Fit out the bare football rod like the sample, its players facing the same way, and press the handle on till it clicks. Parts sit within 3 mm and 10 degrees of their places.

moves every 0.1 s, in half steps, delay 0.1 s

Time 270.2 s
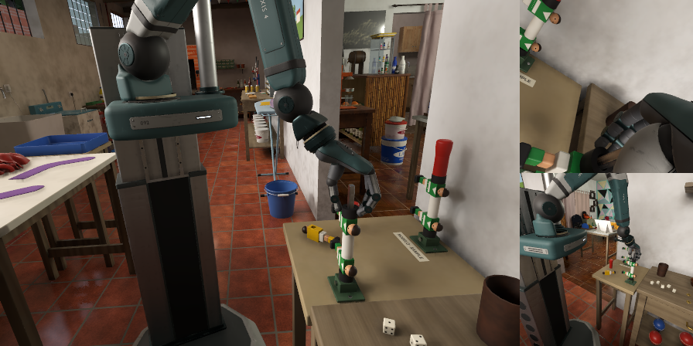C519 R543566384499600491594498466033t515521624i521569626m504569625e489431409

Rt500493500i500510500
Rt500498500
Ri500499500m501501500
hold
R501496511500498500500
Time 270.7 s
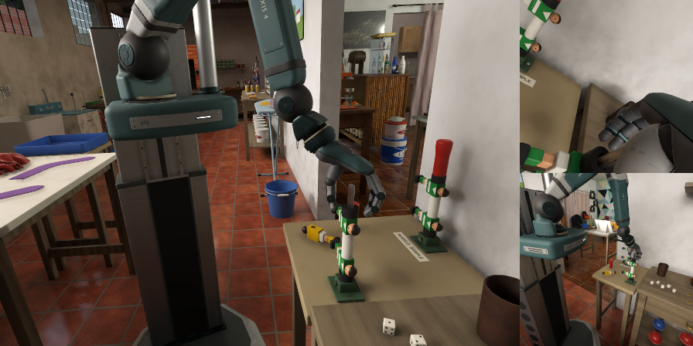C519 R543566384499600491594498466049t515515624i521579626m504579625e489431409

R506492529500494500500
R513490552499488498500
R519492573497480499500
R524502587496474502500
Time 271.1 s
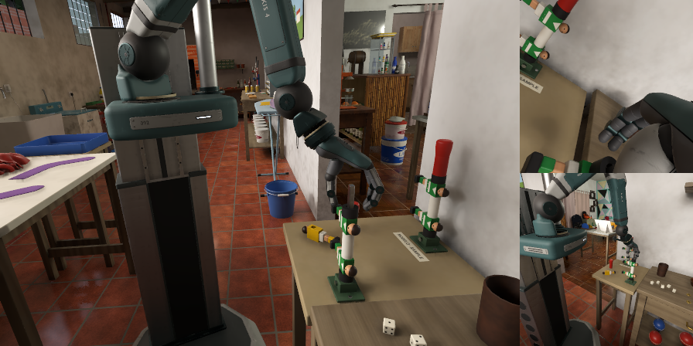C519 R545564392501600490596497472049t515515624i521578625m504579625e490429414

R526516592495470503500
R529528593494468501500
R532534594491466500500
R530534595491466500500
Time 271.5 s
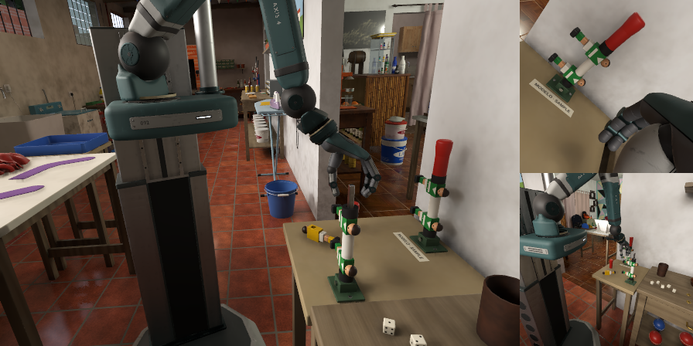C519 R551569412502599486600498495049t515515624i521578625m504579625e497433424

R530534595494468501500
R530534595494468501500
R530534595493468499500
R528532591492470497500
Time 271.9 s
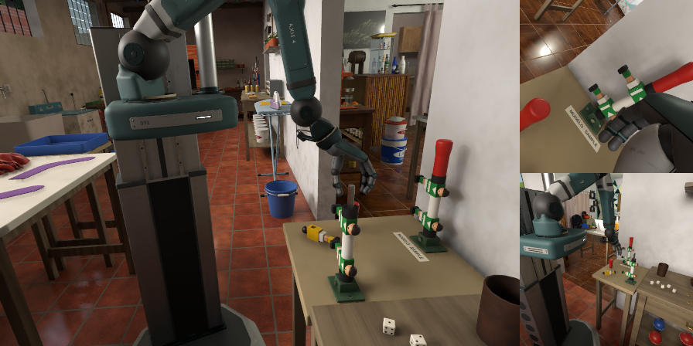C519 R558576431505598480598499521049t515515624i521578625m504579625e504441435

R524530582493472499500
R519524564495478498500
R514516545497486499500
R507508528499492498500
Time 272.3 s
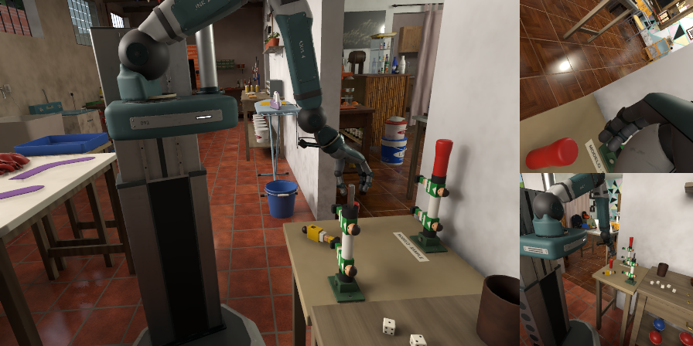C519 R563582446510597476592500539049t515515624i521578625m504579625e507447443

hold
R499500503500500500500
hold
hold
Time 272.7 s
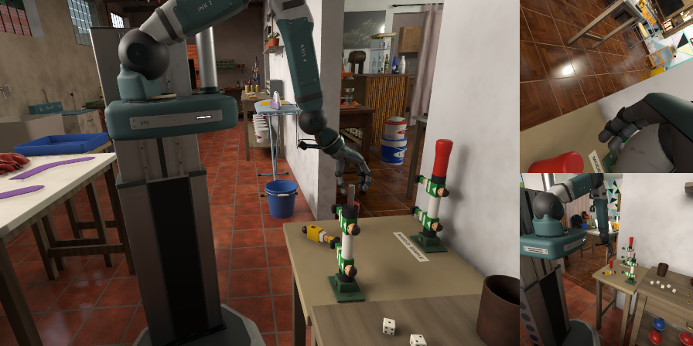C519 R564583449511597476591500541049t515515624i521578625m504579625e507447444

R500518500
R500538500
R500548500
R500550500
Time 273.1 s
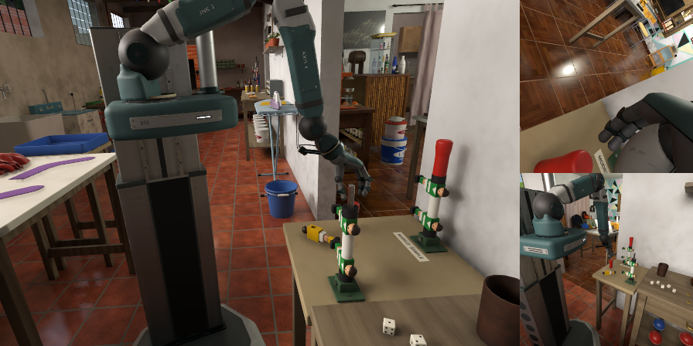C519 R564590449511597476591500541049t515515624i521578625m504579625e510453444

R500542500
R498528501
R498514501
hold
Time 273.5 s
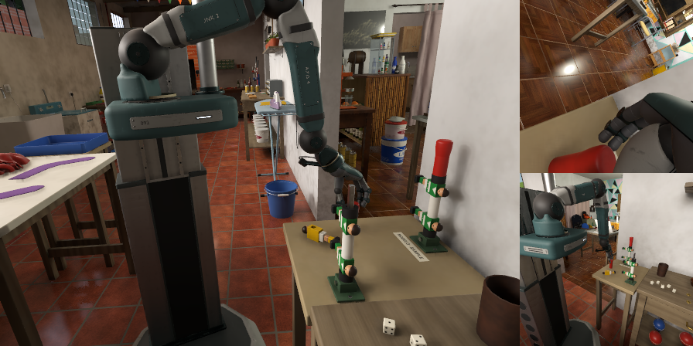C519 R564597449511597476591500541049t515515624i521578625m504579625e513459444

R500500500
hold
Rt500505500i500495500m500495500
hold
Rt500505500i500495500
Rt500505500i500495500m500495500
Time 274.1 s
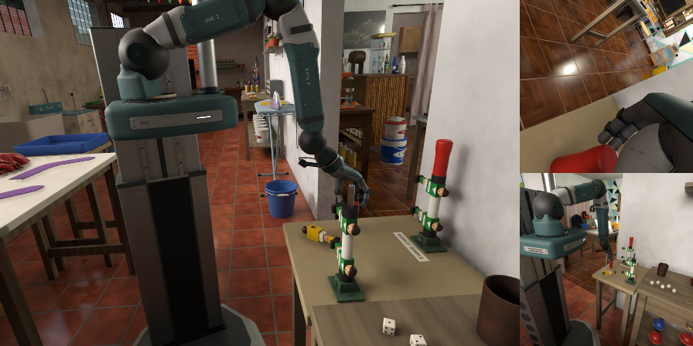C519 R564597449511597476591500541041t515519625i521574625m505575625e513459444

Rt500504500i500495500m500495500
Rt500504500i500495500
Rt500504500i500495500m500495500
Rt500505500i500495500m500495500
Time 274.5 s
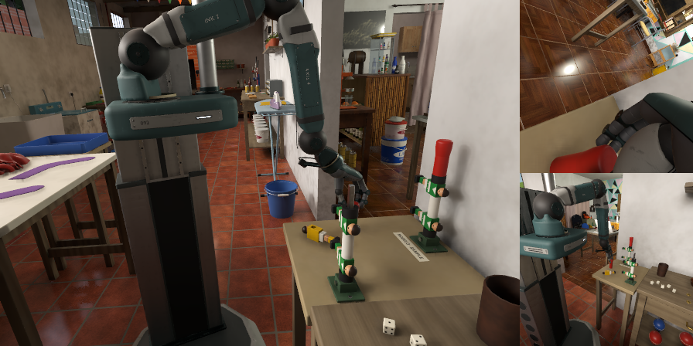C519 R564597449511597476591500541032t515523625i521569625m505570625e513459444

Rt499500500i499500500m500498500
Rt501520495i499488497m500495498
Rt504538484i499476491m500489495
Rt507551472i499467484m500483492
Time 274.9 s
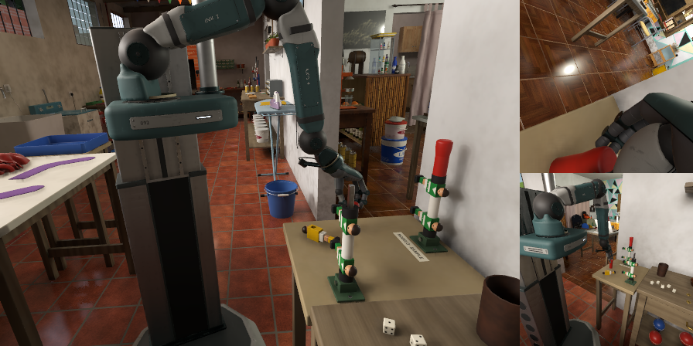C519 R564597449511597476591500541027t515525624i521567625m504568625e513459444

R500496500t507548474
R500478500t506548474i498466484m501480492
R499458498
R495438487501504502500
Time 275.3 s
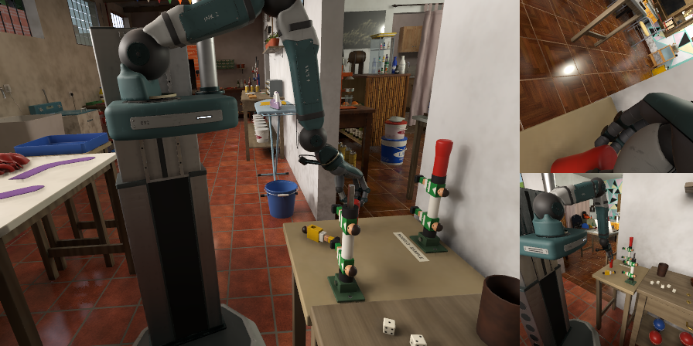C519 R564592449511597476591499541025t515527624i522566625m504568625e511455444

R491424473501506502500
R488420459500510500500
R484422446500512500500
R482424437501514502500
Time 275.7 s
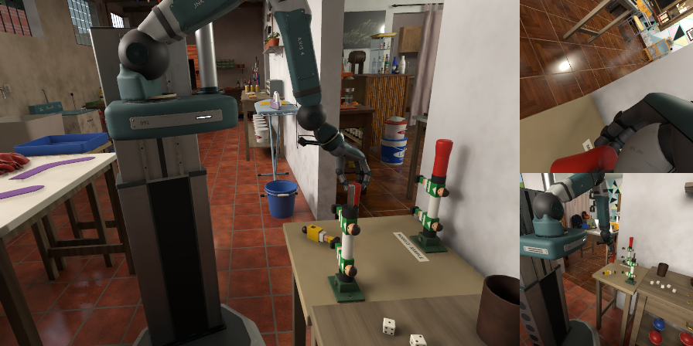C519 R561575441509597476594499534025t515527624i522566625m505568625e503440439

R481424436501516502500
R481424436500516500500
R481424436500516500500
R481424436501516502500
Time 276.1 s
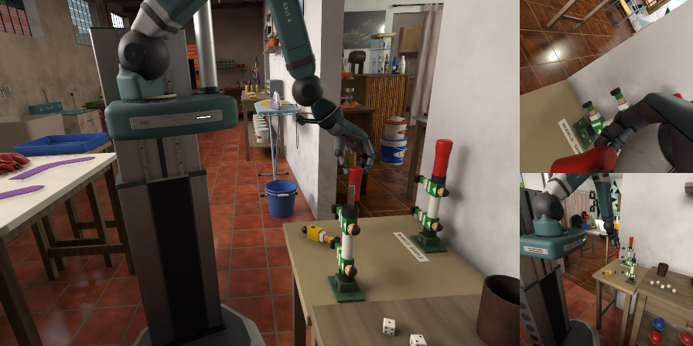C519 R557558427506597476597499523025t515527624i522566625m505568625e491426432

R481424436501516502500
R481424436500516500500t508548473m500480491
R480426434500516500500
R479428432500516500500
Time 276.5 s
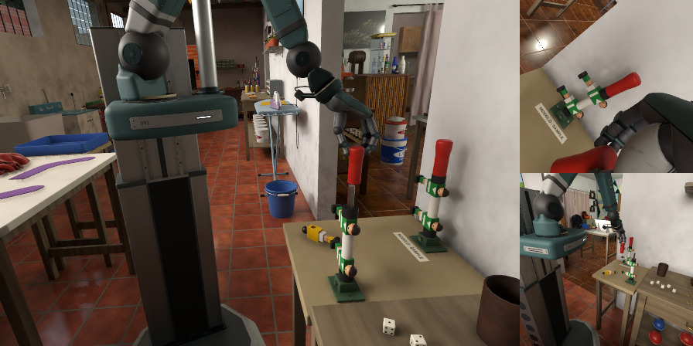C519 R553542414503597476599499511025t515527624i522566625m504568625e477415428

R476434427501518502500
R475444419501520502500
R475456414500522500500
R475474416500520500500
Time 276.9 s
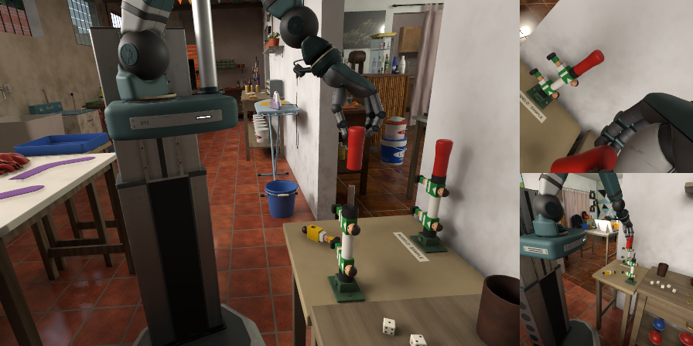C519 R547529397499597477600500496025t515527624i522566625m504568625e465410426

R477492424500518500500
R483502444500514500500
R488504463500510500500
R492502479
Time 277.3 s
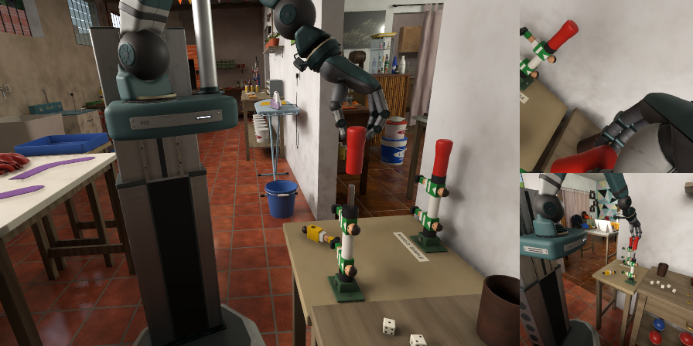C519 R544529386497598478599500485025t515527624i522566625m504568625e464410422

hold
hold
hold
R498514501498498501500
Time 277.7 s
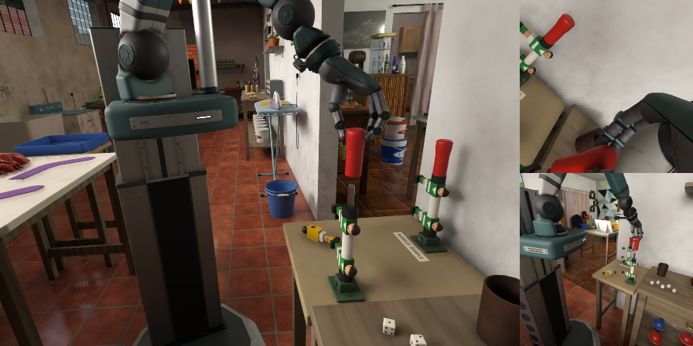C519 R543529384497597478599500484025t515527624i522566625m504568625e464410422

R497530504497496499500
R499536503
R500536500
R498542501
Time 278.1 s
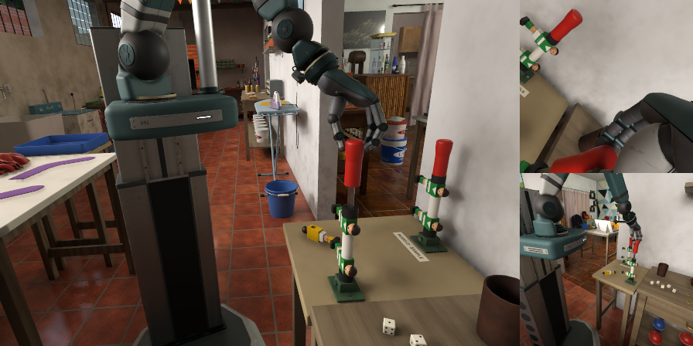C519 R543536385497597476599499486025t515527624i522566625m504568625e469413420

R498550501
R500544500
R500532500
R498524501
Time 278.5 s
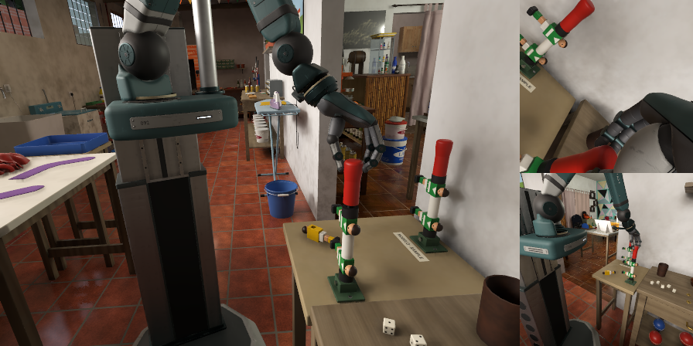C519 R543545385497597477599499486025t515527624i522566625m504568625e476417417

R500522500
R500526500
R500532500t507548473m501481492
hold
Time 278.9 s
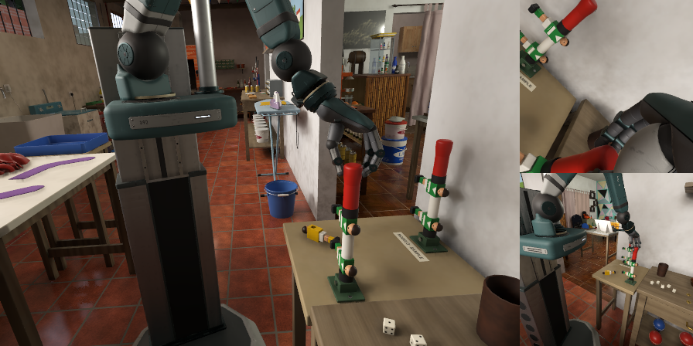C519 R543547385498597476599498486025t514526624i522565625m504567625e477418416

hold
R500518500
R500508500
R500500500
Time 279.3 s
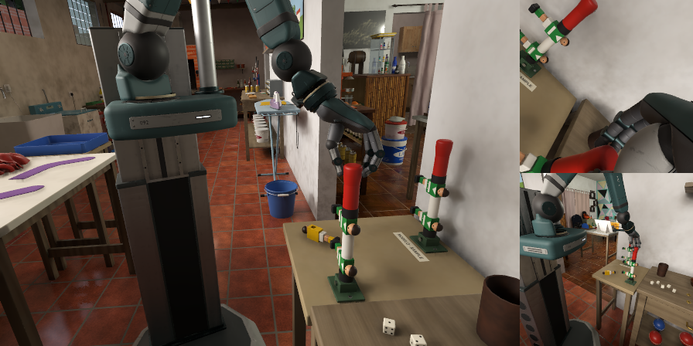C519 R543546385498597476599499486025t515526624i522566625m504568625e477418416

R500494500
R500494500
hold
hold
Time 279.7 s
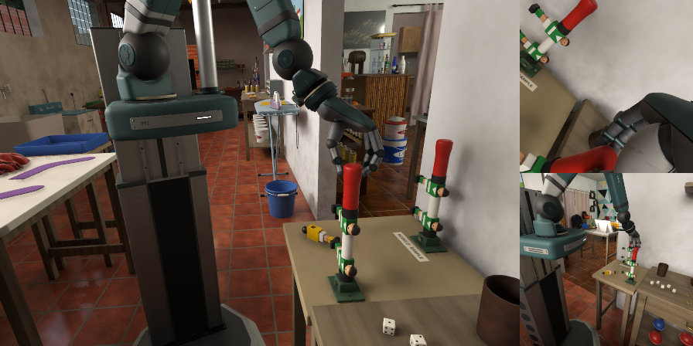C519 R543546385497597477599499486025t515526624i522566625m505568625e476417416

R500500500
hold
R499498498
hold
R500500500
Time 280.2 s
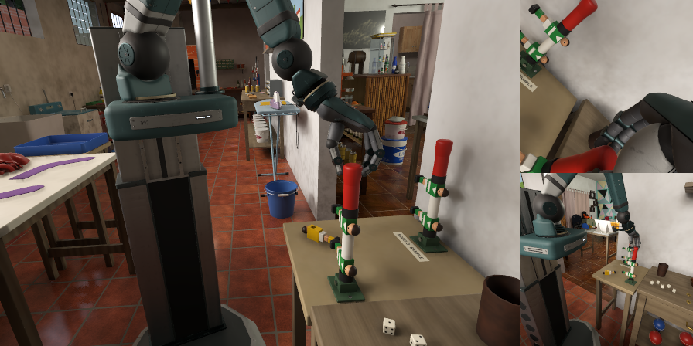C519 R543546385497597476599499486025t515526624i522566625m505567625e476417416

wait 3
Rt504537485i498476491m500487495
Rt501511497i499493498m500496499
Rt500499500i500501500m500501500
Rt500497500i501503500m500503500
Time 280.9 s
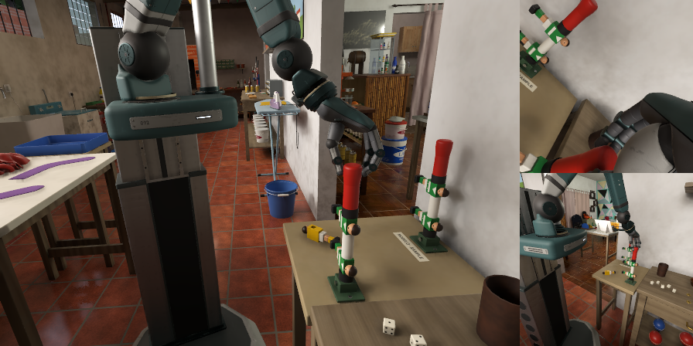C519 R543546385498597476599499486027t515525624i521566625m504568625e476417416

Rt500495500i500505500m500505500
Rt500488500i500513500m500514500
Rt500490500i499511500m500510500
Rt500494500i499507500m500505500
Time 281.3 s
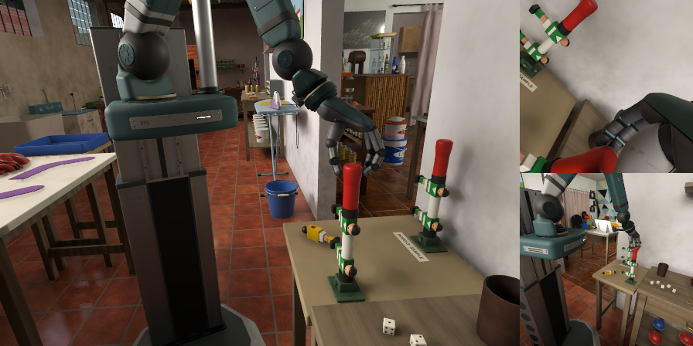C519 R543546385497597477599499486044t515517624i522575626m504577625e476417416

Rt501500500i499501500m500499500
Ri500499500
R499496503
R497484513500498500500t500501500
R492470524500496500500
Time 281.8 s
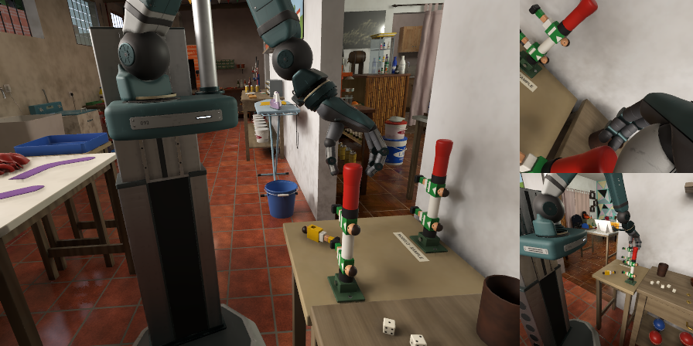C519 R543545386497597477599499486049t515515624i521578626m504579625e475416417

R489456537500492500500
R487446545500490500500
R482438545500492500500
R479434542500494500500
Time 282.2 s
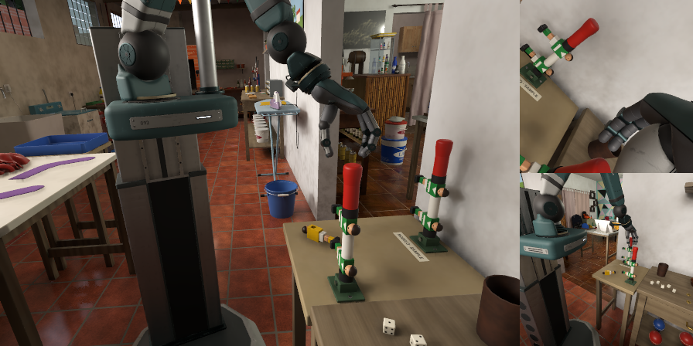C519 R540535394499597476600499492048t515515624i521578626m504578625e464409425

R479438533500494500500
R482448522501496502500
R489464514
R493478508
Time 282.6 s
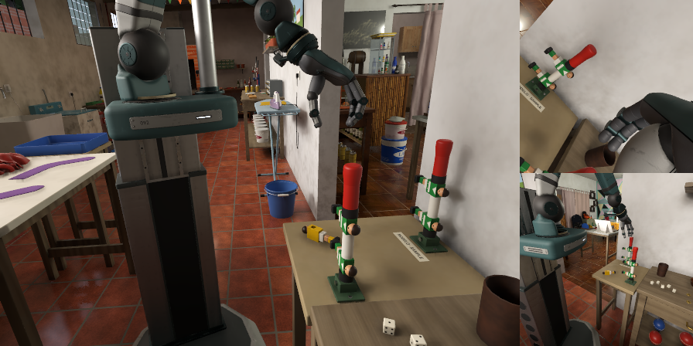C519 R536522400500597476600499496048t515515624i521578626m504578625e451405430

R496490504
hold
hold
R502500499
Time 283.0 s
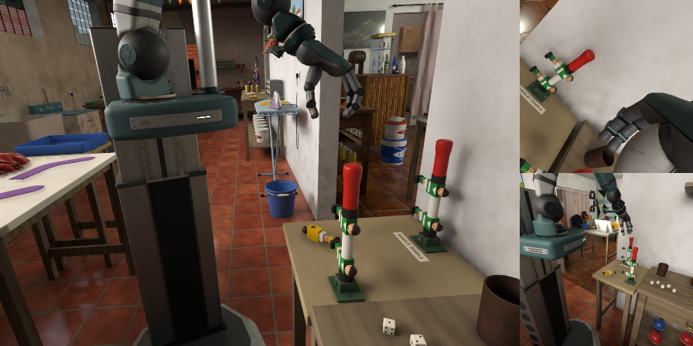C519 R535520401500597477600499496048t515515624i521578626m504578625e450404431

hold
hold
hold
hold
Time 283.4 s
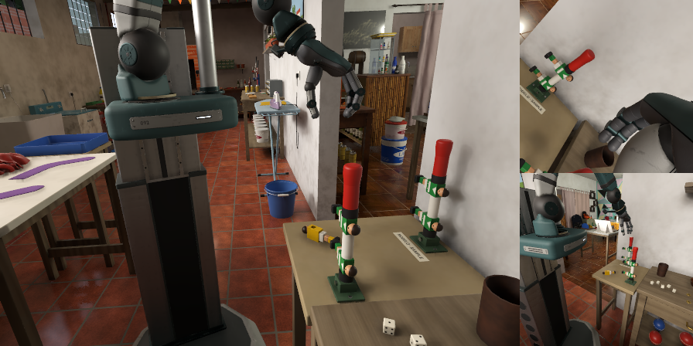C519 R536520401500597477600499496048t515515624i521578626m504578625e450404431

hold
hold
hold
hold
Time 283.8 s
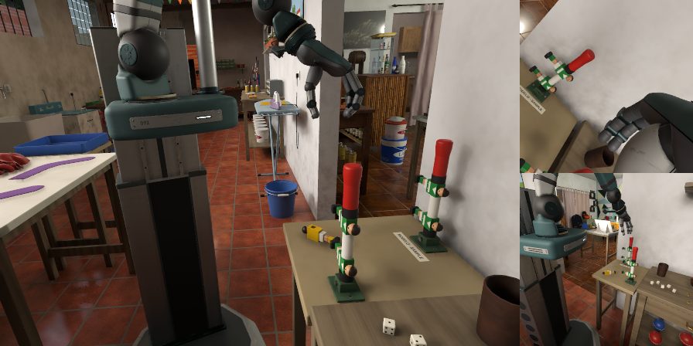C519 R536520401500597477600499496048t515515624i521578626m504578625e450404431

hold
hold
hold
hold
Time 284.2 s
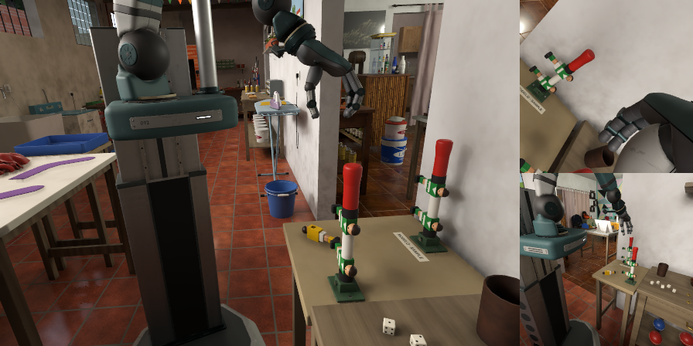C519 R536520401500597477600499496048t515515624i521578626m504578625e450404431

done
